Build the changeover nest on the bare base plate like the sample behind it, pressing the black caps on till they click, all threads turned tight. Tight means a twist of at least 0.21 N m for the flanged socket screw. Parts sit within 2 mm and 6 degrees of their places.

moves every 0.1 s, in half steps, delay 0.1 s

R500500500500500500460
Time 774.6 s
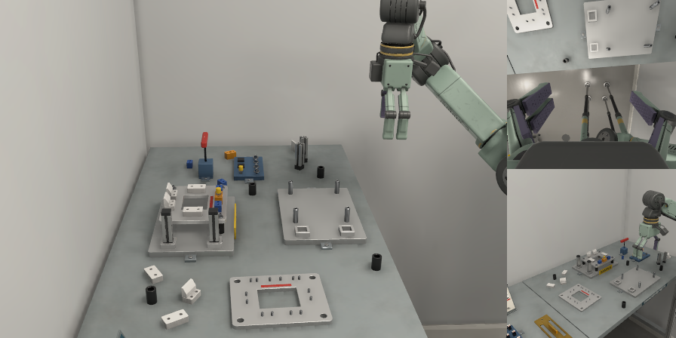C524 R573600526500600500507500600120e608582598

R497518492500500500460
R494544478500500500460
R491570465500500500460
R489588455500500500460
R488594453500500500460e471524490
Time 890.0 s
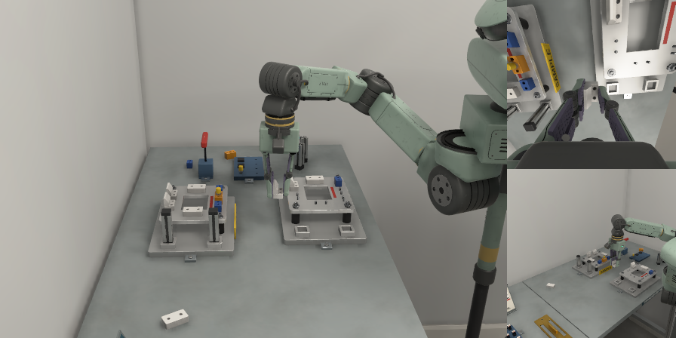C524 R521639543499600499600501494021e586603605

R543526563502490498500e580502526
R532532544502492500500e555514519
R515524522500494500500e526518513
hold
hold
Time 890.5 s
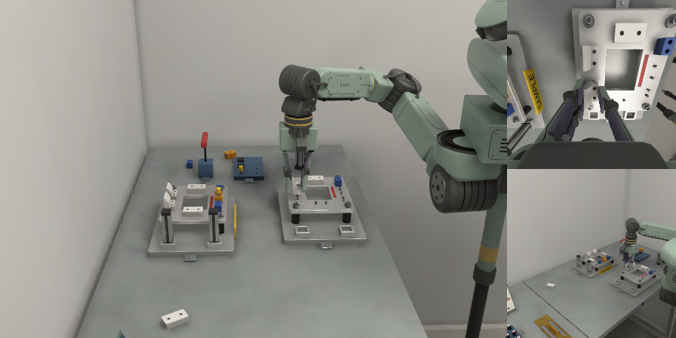C524 R529645555499600499600501502021e598605610

hold
R498504502
R498508502
R498510502
R498510500
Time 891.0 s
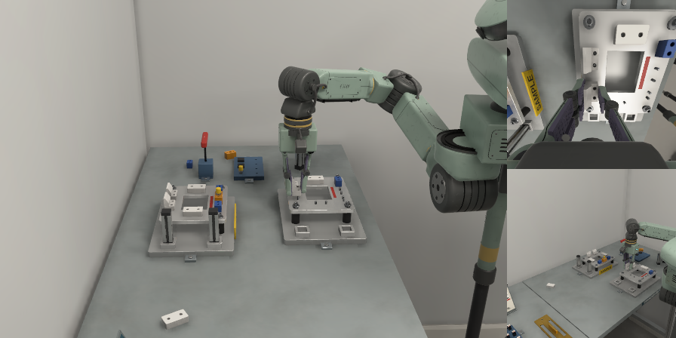C524 R529646555500600500600500502021e598606610

R500514500
R500516500
R500512500
hold
hold
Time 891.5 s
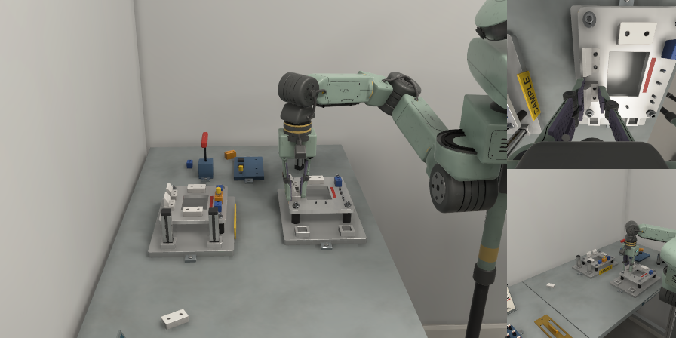C524 R529649555500600500600500502021e598607610

R500500500500500500510
hold
hold
hold
hold
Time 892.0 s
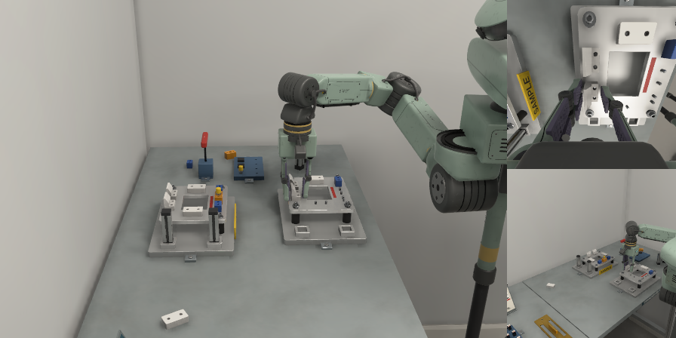C524 R529649555500600500600500502031e598607610

hold
R500486500
R500470500
R500458500
R500452498500502498509
R492442487500508500500
R482436470500516500500
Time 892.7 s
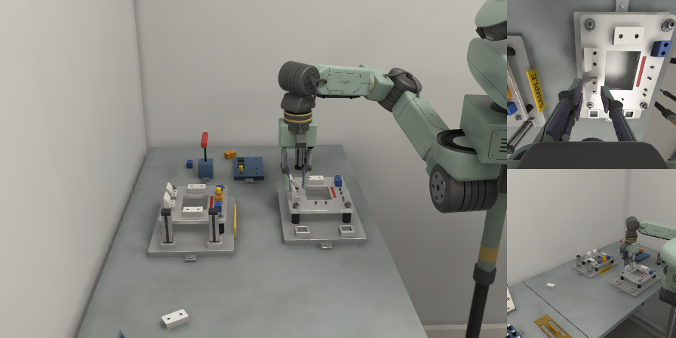C524 R529640555500600499600500501032e597601608

R464450442500522500500
R449472422500524500500
R442492411500526500500
R441498407500526500500e406484448
R443500407500526500500e406494446
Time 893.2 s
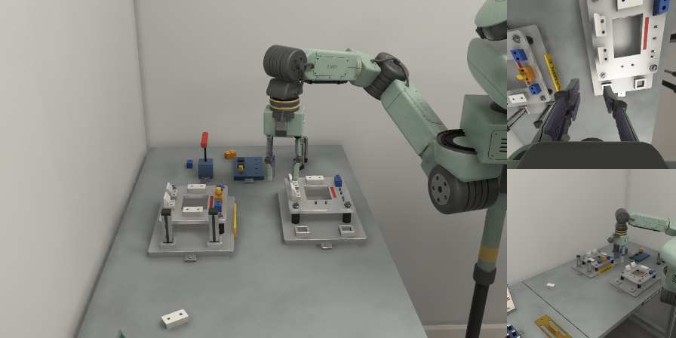C524 R517631538500600500598500480040e579591597

R443502407500526500500e406504444
R441500407500526502500e411506439
R441502407498526502500e420500432
R442502409498526502500e430496427
R441500407500528502500e423510421
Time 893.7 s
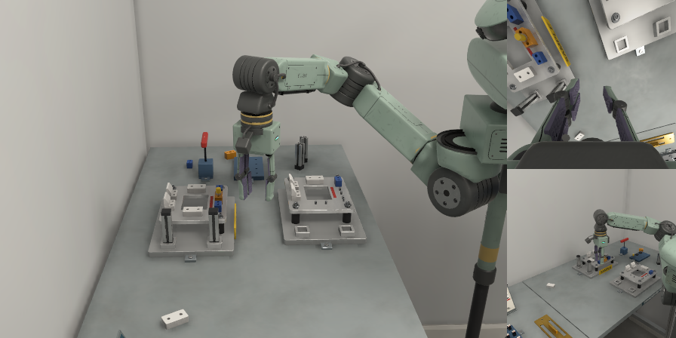C524 R503631514501600500591499458040e557590579

R441502407500526502500e427516419
R439508407500526502500
R442514411500526502500
R444520409498526502500
R446528414498526502500
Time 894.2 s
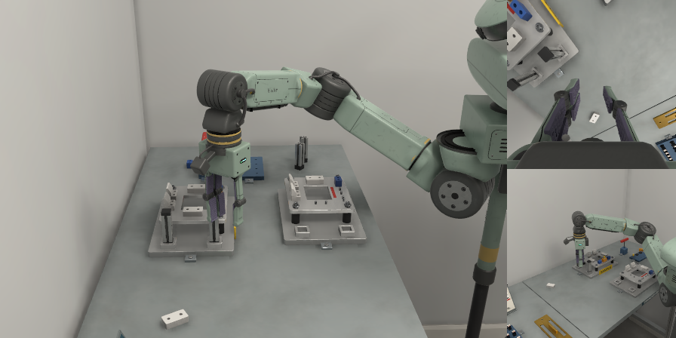C524 R488632490501600501579500438040e541593556

R452534426500524502500
R457536433500520502500
R462540440498518502500
R463542446498518502500
R465546448500518502500
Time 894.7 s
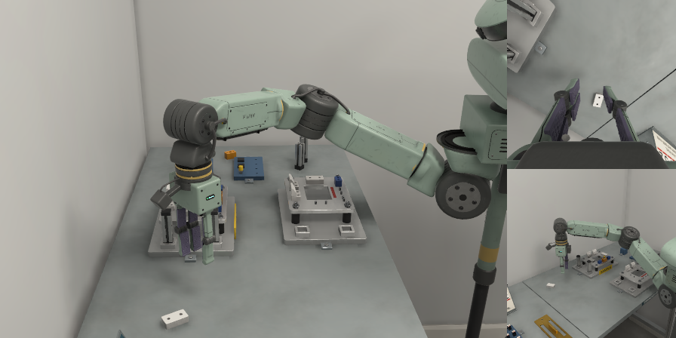C524 R476641472500600500565500424040e533598538

R467550452500518500500
R468552454500518500500
R472550459500518502500
R477544465500514502500
R487528479498508502500
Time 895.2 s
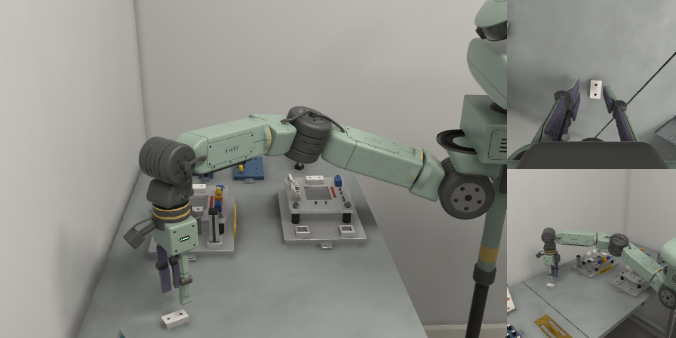C524 R469653460501600501552500415040e529605524

R495510493
hold
R500500500500500500500
hold
hold
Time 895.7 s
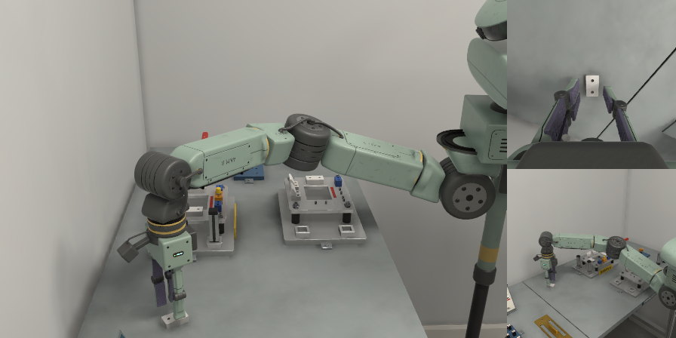C524 R467656458500600500550500414040e529606523

R502510500
R504522499
R502530500
R500528500
R500518500
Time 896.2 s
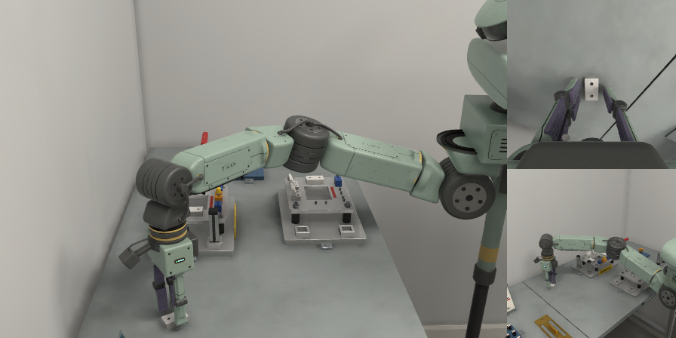C524 R468660458500600500550500414040e529608525

hold
hold
R500500500500500500460
hold
hold
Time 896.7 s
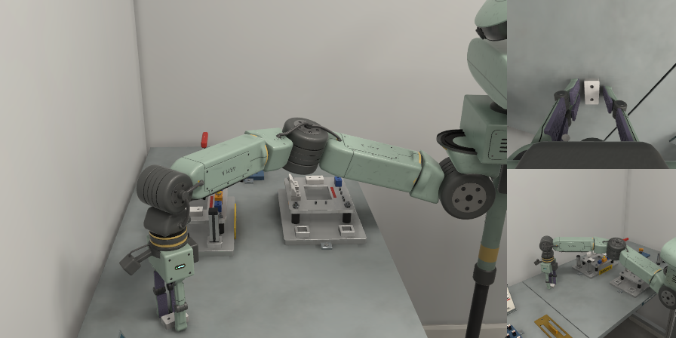C524 R468662458500600500550500414036e528608525

hold
hold
hold
hold
hold
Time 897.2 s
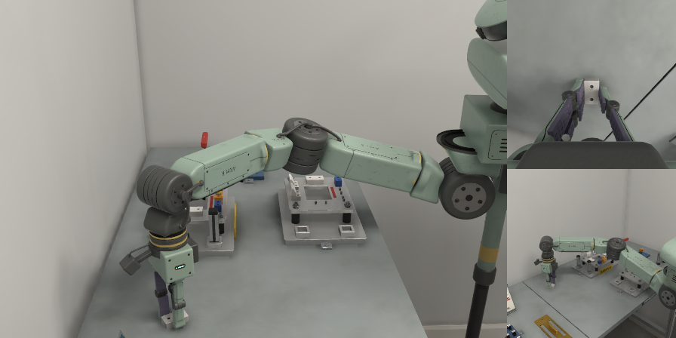C524 R468662458500600500550500414023e528608525

hold
hold
R500494500
R500490500
R500484500
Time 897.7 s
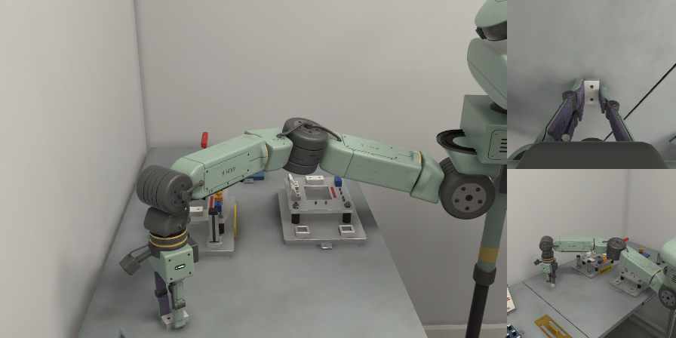C524 R468661458500600500550500414023e529608525

R502480502
R514464516500504500500
R531448536500508500500
R545434555500510500500
R555432565500512500500
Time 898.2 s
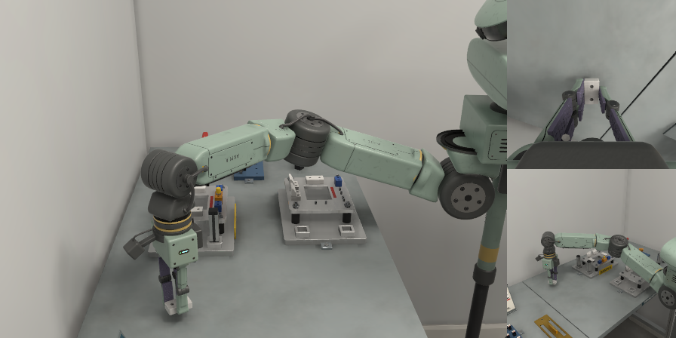C524 R472652463499600500547500412023e531601533

R560438571500512498500
R562446575500512498500
R567456578502514498500e532486591
R569464584502514498500e534496592
R570478586499514496500
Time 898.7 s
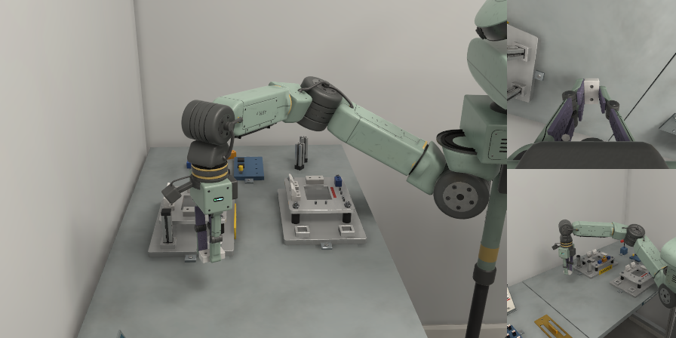C524 R488638481499600500537501407023e540594557

R572486587499512496500
R574492587500512498500
R574496587502512498500
R574500587502514498500
R572500585500514498500
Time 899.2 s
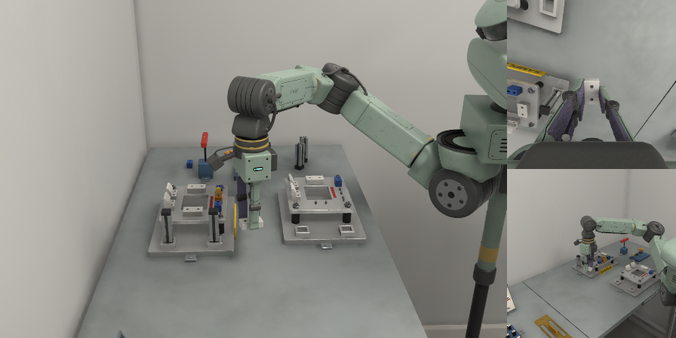C524 R506636503499600500527500404023e556592580

R572500585500514498500
R572500587500512498500
R572500587500512498500
R572500585500512498500
R574500585502514498500e592526558
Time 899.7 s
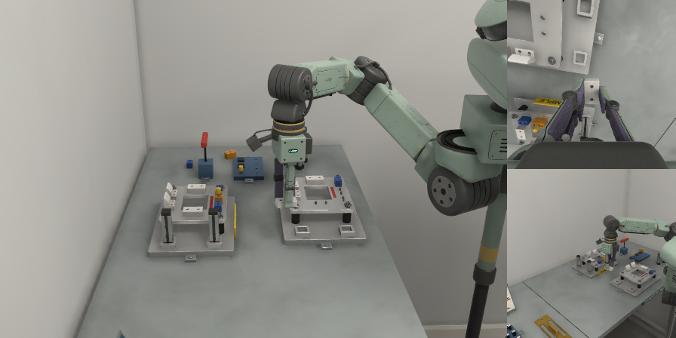C524 R525636525499600500515500401023e579594599

R572502585501514496500e601518549
R565514578500512498500e602518539
R557526569500510498500
R540540547500510498500
R524546529500508498500
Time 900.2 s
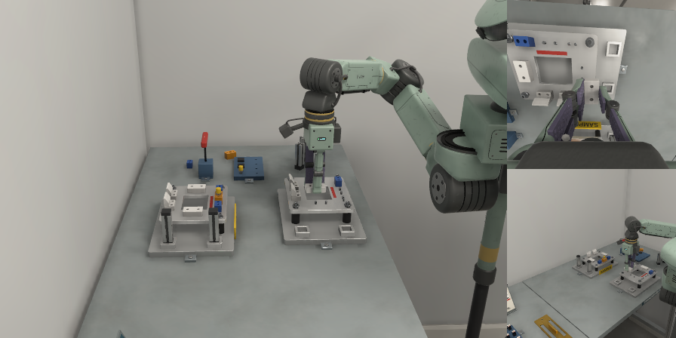C524 R541639545499600500504500400023e603601609

R509534511
hold
hold
R500500500
hold
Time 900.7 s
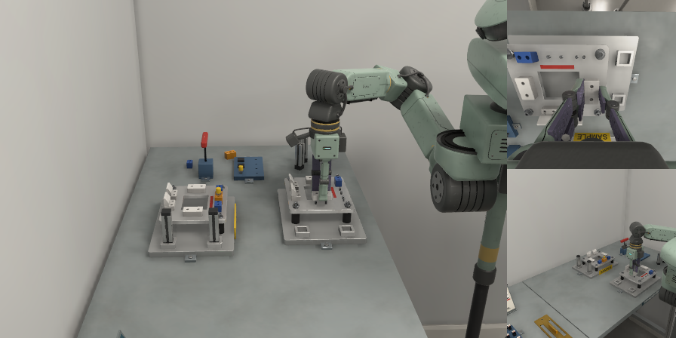C524 R543645547500600500502500400023e605604610

hold
R498504500
R498508502
R498510502502500500500
R500510500
R500512500
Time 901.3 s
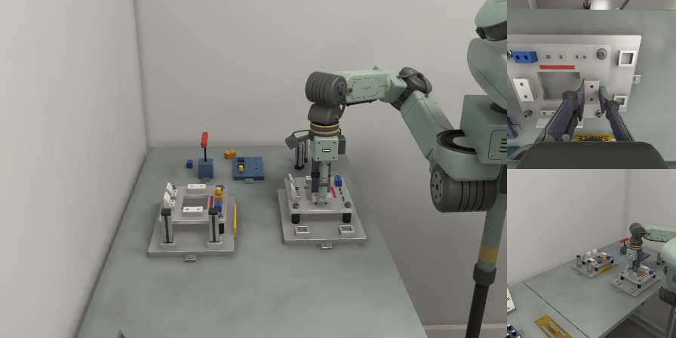C524 R543647547500600500502500400023e604604610

R500516500
hold
R500504500
hold
hold
R500500500500500500510
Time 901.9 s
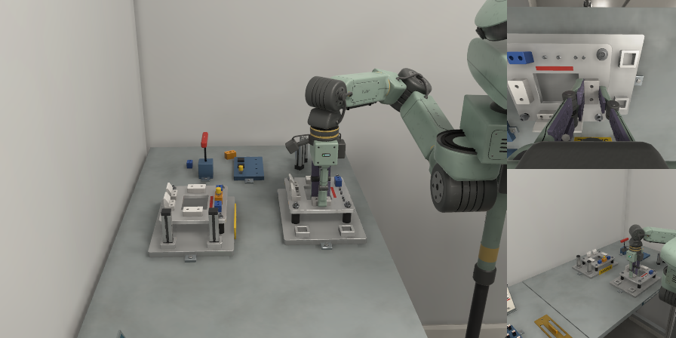C524 R543649547500600500502500400023e604605611

hold
hold
hold
hold
hold
R500476500
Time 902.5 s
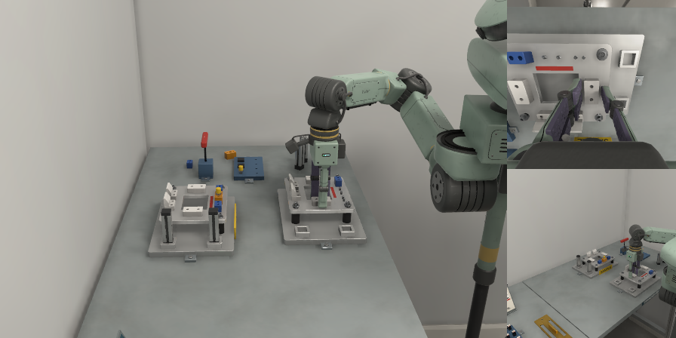C524 R543649547500600500502500400033e604605611

R500448500
R500426500
R500420500
R500430500
R500446500
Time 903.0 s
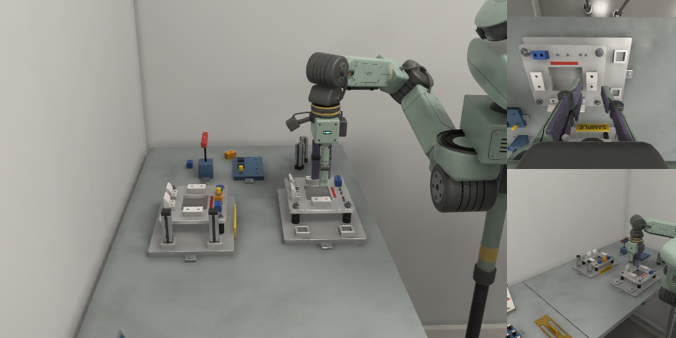C524 R543632547500600500502500400033e604597608

R500470500
hold
hold
hold
B500498500
B500493500
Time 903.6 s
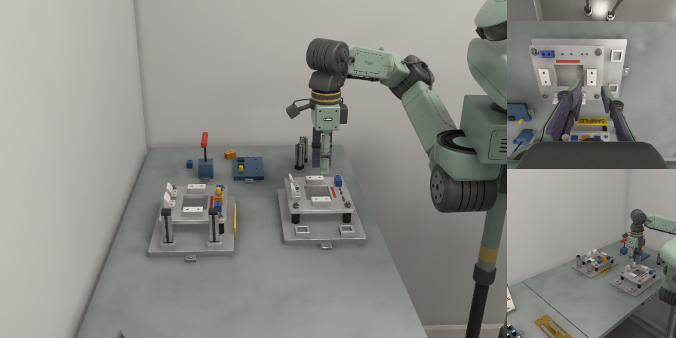C524 R543628547500600500502500400033e604596607

B500487500
B501480500
B501473500
B501467500
B501462500
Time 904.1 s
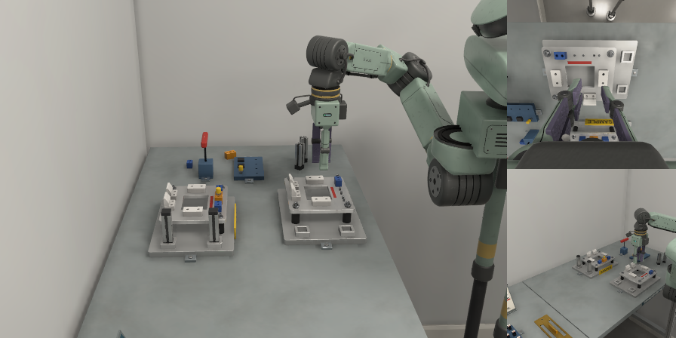C524 R544628558500600501502501400033e605596618

B502460500
B502458500
B502457499
B502458499
B502460500
